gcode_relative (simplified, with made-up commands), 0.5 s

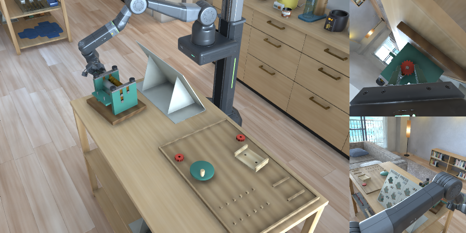R 775 91 89, 14 94 -30, -70 -12 -71, 35. Base. Camera 1235 1564 1073, -41 -66 -63, -85 53 0

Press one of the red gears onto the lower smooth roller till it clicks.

G91 G1 X-1.6 Y6.2 Z-0.1 A0.0 B0.0 C0.0 S21.7
M100 (base) 0.1 0.0 -0.1
